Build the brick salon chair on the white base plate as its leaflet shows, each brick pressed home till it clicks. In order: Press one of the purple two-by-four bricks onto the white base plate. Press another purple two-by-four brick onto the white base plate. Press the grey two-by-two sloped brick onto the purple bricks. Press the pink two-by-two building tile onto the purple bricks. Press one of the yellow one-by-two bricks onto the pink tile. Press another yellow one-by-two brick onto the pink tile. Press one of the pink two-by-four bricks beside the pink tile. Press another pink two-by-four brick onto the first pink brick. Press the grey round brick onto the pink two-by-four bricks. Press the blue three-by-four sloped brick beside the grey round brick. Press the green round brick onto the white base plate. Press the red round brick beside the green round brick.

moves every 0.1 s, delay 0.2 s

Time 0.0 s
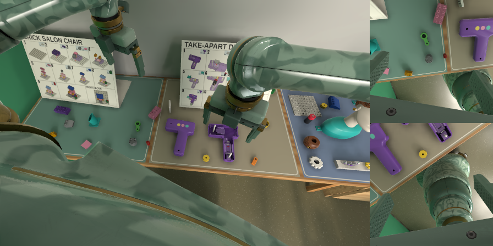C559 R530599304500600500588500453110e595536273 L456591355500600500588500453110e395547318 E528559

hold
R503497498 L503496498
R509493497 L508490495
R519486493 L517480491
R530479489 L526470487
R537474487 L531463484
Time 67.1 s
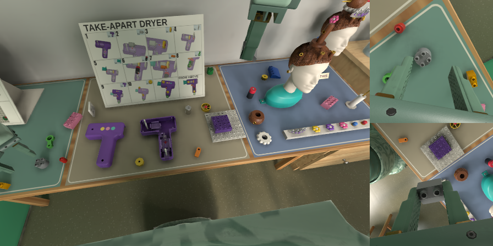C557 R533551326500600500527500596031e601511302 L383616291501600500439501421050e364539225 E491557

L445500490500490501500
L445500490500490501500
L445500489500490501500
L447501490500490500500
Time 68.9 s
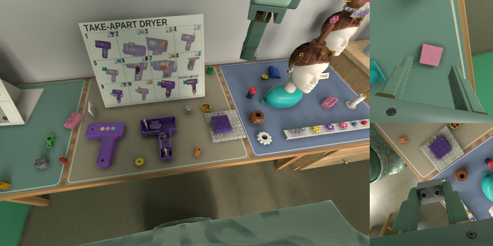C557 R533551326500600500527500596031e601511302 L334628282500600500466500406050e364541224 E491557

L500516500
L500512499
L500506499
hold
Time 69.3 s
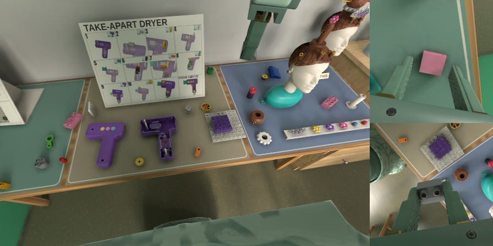C557 R533551325500600500527500596031e601511302 L335635283500600500467500406050e364543227 E491557

hold
L501499500500500500460
L501499500500500500460
L500499500500500500460
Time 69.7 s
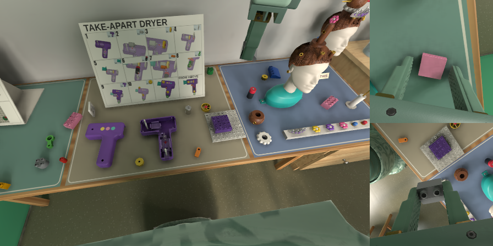C557 R533551326500600500527500596031e601511302 L335636283500600500467500406050e365544228 E491557

L500499499500500500490
R500500499 L500498499500500500490
R501505499500503500500 L500492500500500500490
R501512499500506500500 L500482500
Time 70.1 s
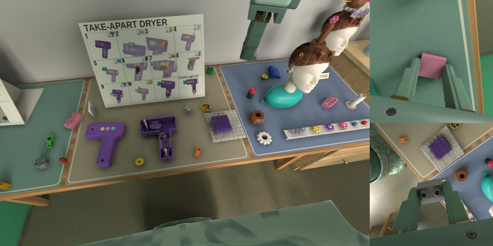C557 R533551325500600500527500596031e601511302 L335636283500600500467500406031e365544228 E491557

R503522498500511500500 L501467500
R503530497500515500500 L504455500
R504534497500518500500 L514453503
R504536498500519500500 L526456507
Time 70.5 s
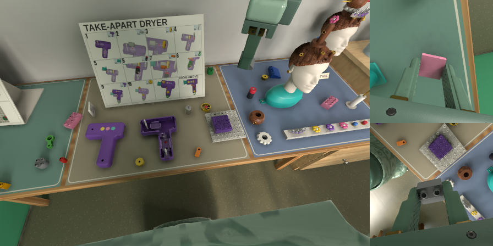C557 R534559325500600500539500592031e602513303 L335626283500600500467500406031e364541224 E491557

R504537498500519500500 L536462511
R504536497501518500500 L542467513
R504536497501518500500 L545470514
R503536497500519501500 L546470514
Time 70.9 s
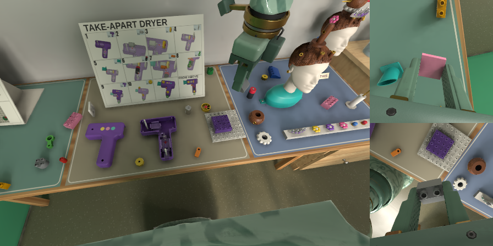C557 R535574324500600500563500578031e605520303 L347608286499600500467500406031e364538217 E491557

R503536497500519501500 L546470513
R504536497500518500500 L546469513
R504536497500518500500 L546469514
R504536497500519500500 L546470514
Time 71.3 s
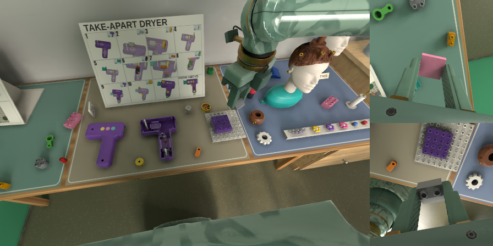C557 R537590323500600500582500558031e606527303 L365595292499600500466500406031e364537218 E491557

R504537498501519500500 L545469514e500492524
R503537498501518500500 L545469513e501488526
R503540497500516500500 L545469513500500499500
R503542497500514500500 L545470513
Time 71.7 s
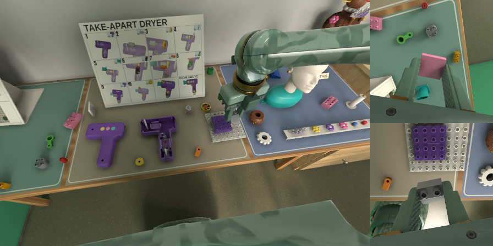C557 R538607323500600500595500533031e607535304 L384582298499600500467500406031e364535227 E491557

R502534498501509500500 L545469514
R501523499501504501500 L545469513
R500511499 L545470513
R500503499500500500500 L544470513
